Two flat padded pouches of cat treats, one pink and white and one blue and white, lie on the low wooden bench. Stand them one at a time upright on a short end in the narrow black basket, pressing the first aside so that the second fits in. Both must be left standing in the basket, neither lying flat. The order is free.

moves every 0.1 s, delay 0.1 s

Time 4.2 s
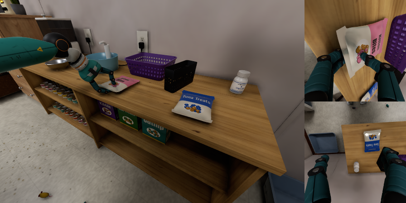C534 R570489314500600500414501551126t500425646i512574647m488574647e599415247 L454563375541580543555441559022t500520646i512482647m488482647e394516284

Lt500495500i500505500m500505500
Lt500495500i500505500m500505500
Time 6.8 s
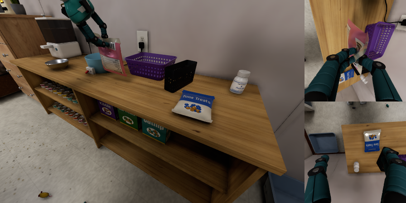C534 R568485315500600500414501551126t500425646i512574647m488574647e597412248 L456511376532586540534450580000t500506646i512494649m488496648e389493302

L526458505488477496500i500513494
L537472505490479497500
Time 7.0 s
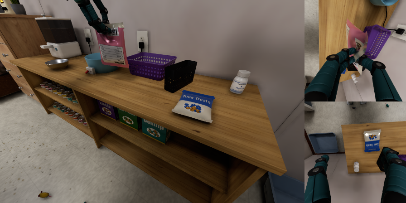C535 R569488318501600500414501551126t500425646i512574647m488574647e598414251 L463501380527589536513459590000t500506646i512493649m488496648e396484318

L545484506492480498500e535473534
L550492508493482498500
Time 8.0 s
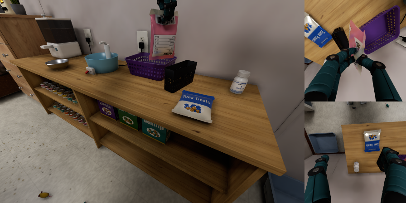C533 R565486318501600499413501550126t500425646i512574647m488574647e595412251 L514493386511596527455481587000t500506646i512493649m488496648e444468339

L549497507497481499500
L536498505497484499500
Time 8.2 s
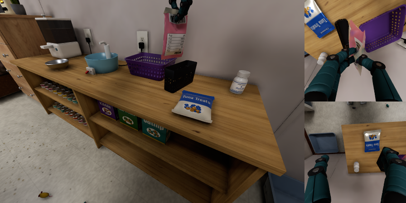C533 R565486318500600499413501550126t500425646i512574647m488574647e595412251 L529492388506597524439485578000t500506646i512493649m488496648e465463338

L521499504498489499500
L509499502500495500500
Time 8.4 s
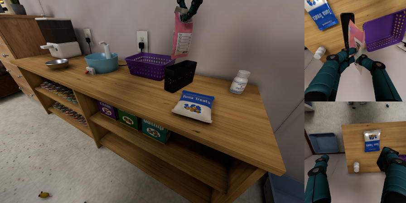C534 R570489314500600499414501551126t500425646i512574647m488574647e599415247 L539495385505597523434486574000t500506646i512493649m488496648e475464335

hold
hold
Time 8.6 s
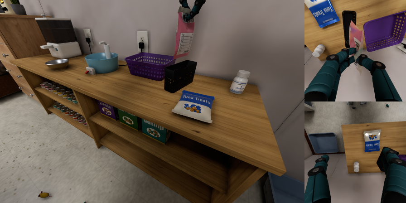C534 R570489314500600500414501551126t500425646i512574647m488574647e599415247 L540494386504597523432486572000t500505646i512493649m488496648e478463334

L500501500500500499500
hold
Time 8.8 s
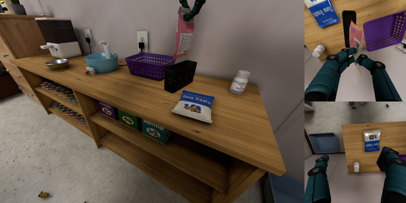C534 R570489314500600500414501551126t500425646i512574647m488574647e599415247 L540494386504597523432486572000t500505646i512493649m488496648e478463334

hold
hold
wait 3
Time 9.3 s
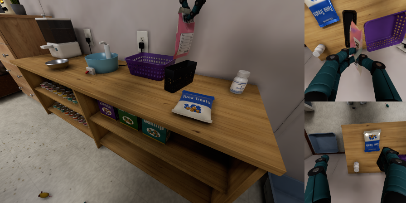C534 R570489314500600500414501551126t500425646i512574647m488574647e599415247 L540495386505597523432486572000t500505646i512493649m488496648e478463334

hold
hold
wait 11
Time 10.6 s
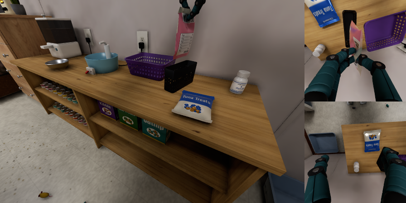C534 R570489314500600500414501551126t500425646i512574647m488574647e599415247 L540495386505597523432486572000t500505646i512493649m488496648e478463334

hold
hold
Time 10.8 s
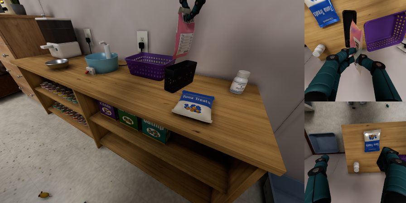C534 R570489314500600500414501551126t500425646i512574647m488574647e599415247 L540495386505597523432486572000t500505646i512493649m488496648e478463334

hold
hold
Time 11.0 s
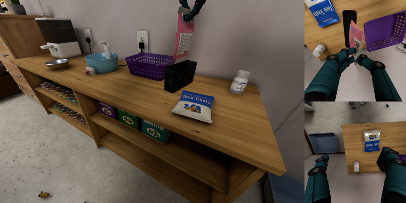C534 R570489314500600500414501551126t500425646i512574647m488574647e599415247 L540495386505597523432486572000t500505646i512493649m488496648e478463334

hold
hold
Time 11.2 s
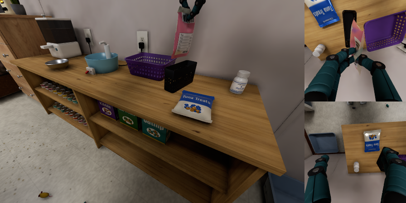C534 R570489314500600500414501551126t500425646i512574647m488574647e599415247 L540495386505597523432486572000t500505646i512493649m488496648e478463334

hold
hold
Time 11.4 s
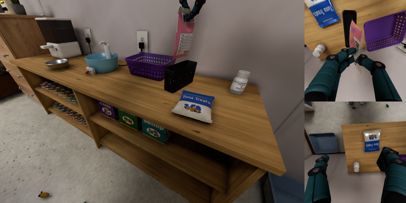C534 R570489314500600500414501551126t500425646i512574647m488574647e599415247 L540495386505597523432486572000t500505646i512493649m488496648e478463334

hold
hold
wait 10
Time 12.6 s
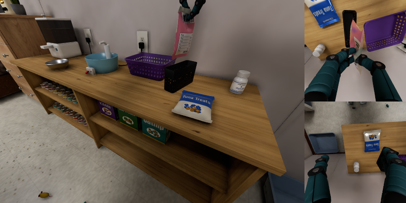C534 R570489314500600500414501551126t500425646i512574647m488574647e599415247 L540495386505597523432486572000t500505646i512493649m488496648e478463334

hold
hold
hold
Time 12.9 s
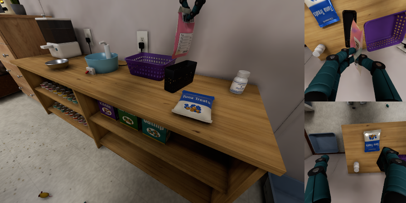C534 R570489314500600500414501551126t500425646i512574647m488574647e599415247 L540495386505597523432486572000t500505646i512493649m488496648e478463334

hold
hold
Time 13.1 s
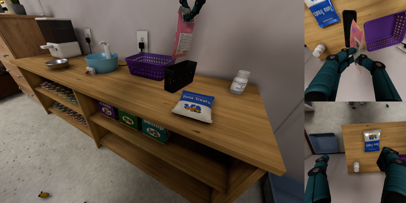C534 R570489314500600500414501551126t500425646i512574647m488574647e599415247 L540495386505597523432486572000t500505646i512493649m488496648e478463334

hold
hold
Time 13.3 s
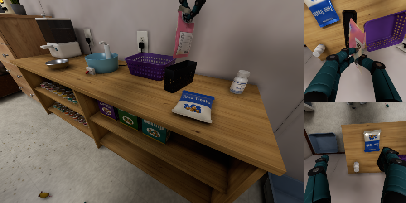C534 R570489314500600500414501551126t500425646i512574647m488574647e599415247 L540495386505597523432486572000t500505646i512493649m488495648e478463334

hold
hold
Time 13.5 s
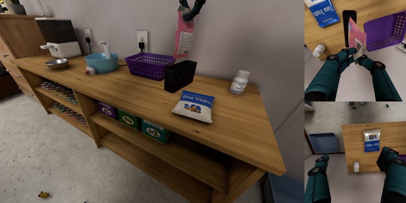C534 R570489314500600500414501551126t500425646i512574647m488574647e599415247 L540495386505597523432486572000t500505646i512493649m488495648e478463334

hold
hold
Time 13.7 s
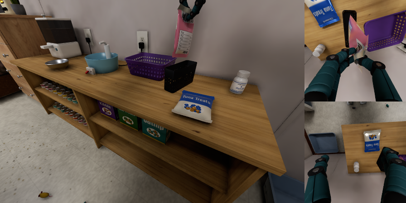C534 R570489314500600500414501551126t500425646i512574647m488574647e599415247 L540495386505597523432486572000t500505646i512494649m488495648e478463334

hold
hold
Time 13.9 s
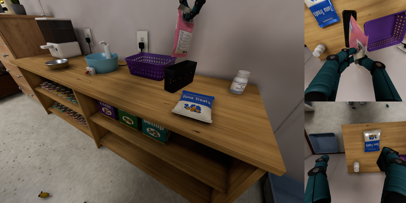C534 R570489314500600500414501551126t500425646i512574647m488574647e599415247 L540495386505597523432486572000t500505646i512494649m488495648e478463334

hold
hold
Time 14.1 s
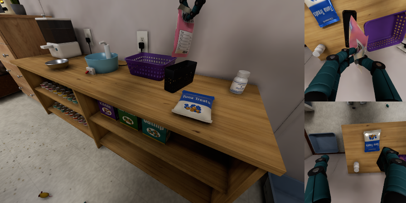C534 R570489314500600500414501551126t500425646i512574647m488574647e599415247 L540495386505597523432486572000t500506646i512494649m488495648e478463334

hold
hold
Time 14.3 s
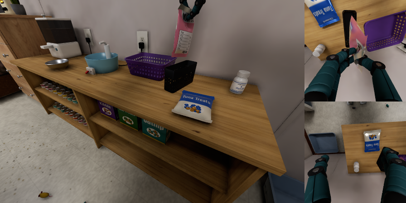C534 R570489314500600500414501551126t500425646i512574647m488574647e599415247 L540495386505597523432486572000t500506646i512494649m488495648e478463334

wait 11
L498508499496503496500
L496517498493505493500
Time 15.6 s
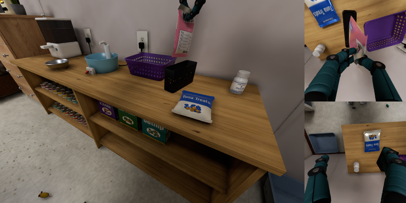C534 R570489314500600500414501551126t500425646i512574647m488574647e599415247 L540495386505597523432486572000t500506646i512494649m488496648e478463334

L495527499494504493500
L497534500496503495500
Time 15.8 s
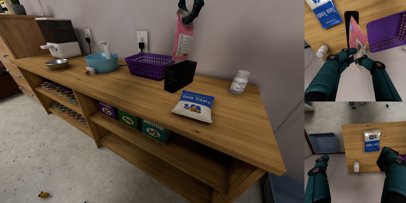C534 R570489314500600500414501551126t500425646i512574647m488574647e599415247 L539498385511598518435494575000t500506646i512494649m488496648e475466335

L498537501497501496500
L497536502497500497500
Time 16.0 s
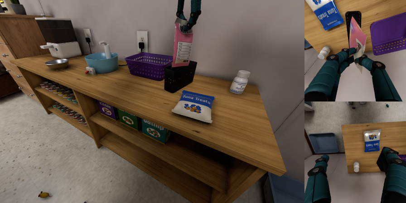C533 R565486318500600500413501550126t500425646i512574647m488574647e595412251 L533502388515598514435499576000t500506646i512494649m488496648e467468338

L496532503497500497500
L496529504496500496500
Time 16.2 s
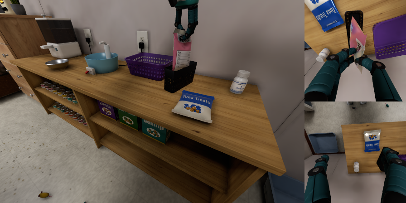C534 R570489314500600500414501551126t500425646i512574647m488574647e599415247 L538513385517598512436502577000t500506646i512494649m488496648e470475335

L495526505496500496500
L495525505496500496500
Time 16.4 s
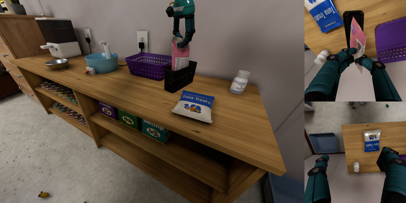C533 R565486318500600500413501550126t500425646i512574647m488574647e595412251 L532517390520597509435506576000t500506646i512494649m488496648e464476337

L495522504496500496500
L496518503497500496500
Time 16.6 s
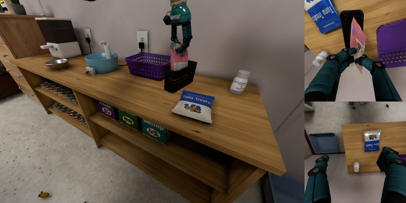C534 R570489314500600500414501551126t500425646i512574647m488574647e599415247 L536525387523597506437510577000t500506646i512494649m488496648e468481334

L498510502498500498500
hold
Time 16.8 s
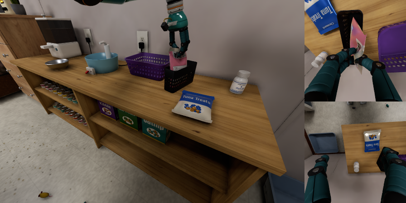C533 R565486318500600500413501550126t500425646i512574647m488574647e595412251 L530526391526596504436514576000t500506646i512494649m488496648e462480336

hold
hold
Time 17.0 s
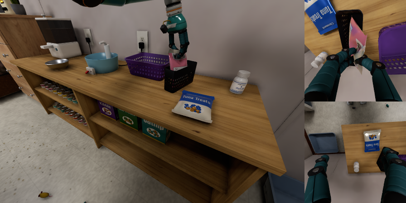C533 R565486318500600500413501550126t500425646i512574647m488574647e595412251 L530527391527596503436515575000t500506646i512494649m488496648e463480336

L499500500
hold
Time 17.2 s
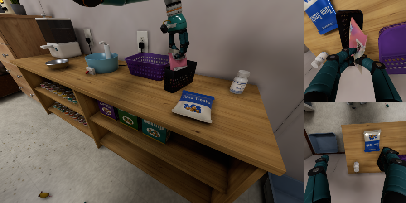C534 R570489314500600500414501551126t500425646i512574647m488574647e599415247 L536530388526596503437515576000t500506646i512494649m488496648e468483334

hold
hold
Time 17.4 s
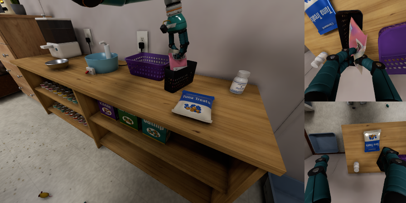C533 R565486318500600500413501550126t500425646i512574647m488574647e595412251 L530527391526596503436515575000t500506646i512494649m488496648e463480336

hold
hold
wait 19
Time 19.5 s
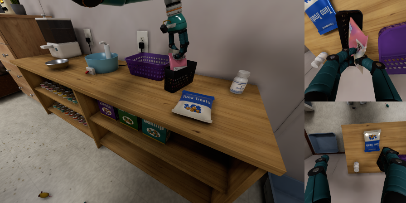C534 R570489314500600500414501551126t500425646i512574647m488574647e599415247 L535530388526596503437515576000t500506646i512494649m488496648e468483334

hold
hold
R506500494 Lt500490495i500511495m500508496
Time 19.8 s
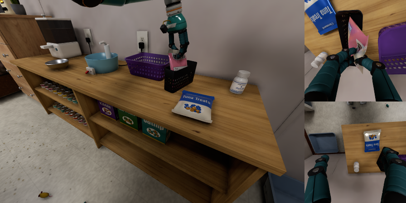C534 R570489314500600500414501551126t500425646i512574647m488574647e599415247 L535530388526596503437515576000t500505646i512494649m488496648e468483334

R513500487 Lt500500498i500500497m500498498
R519500482 Lt500515499i500487498m500485499
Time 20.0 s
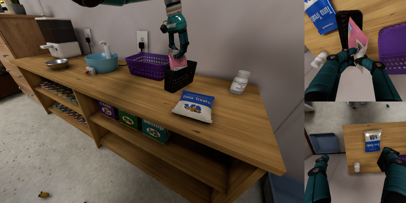C533 R567486316500600499413501550126t500425646i512574647m488574647e596412250 L530527391526596503436515575000t500506646i512494649m488496648e463480336

R521500480 L500499500t500521499i500481498m500480499
R518500482 Lt500520500i500480500m500480500
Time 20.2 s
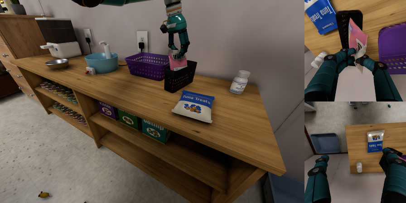C534 R576489308500600500414500551126t500425646i512574647m488574647e603414242 L535530388526596503437515576005t500512645i512490647m488490646e468483334

R514500487 L500498500t500511500i500488500m500488500
R507500493 L499491500
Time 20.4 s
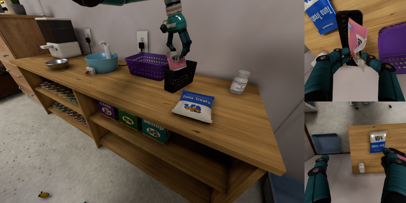C534 R581489304500600500414500551126t500425646i512574647m488574647e608414236 L535530388526596503437515576033t500526645i512476647m488476647e468483334

R502500498 L498482500
L497473499
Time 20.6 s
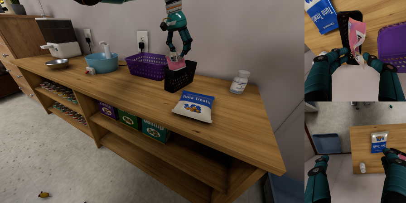C534 R581489303500600500414500551126t500425646i512574647m488574647e608414236 L535527388526596503437515576036t500527645i512474647m488474647e467482334

L496469496501501500500
L497475484505506501500
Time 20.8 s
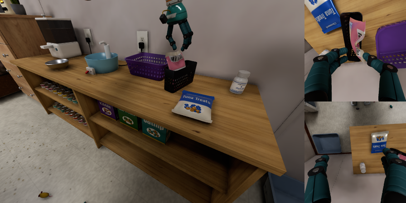C533 R576486307500600500413501550126t500425646i512574647m488574647e604411240 L528516391526596504437514576036t500527645i512474647m488474647e460476338

L498485469510511502500e474511501
L499497457512513503500
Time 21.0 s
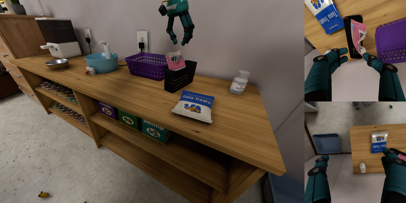C534 R581489303500600499414501551126t500425646i512574647m488574647e608414236 L533515381525596509444507582036t500527645i512474647m488474647e459481336

L500505449512514504500
L500510444512513504500
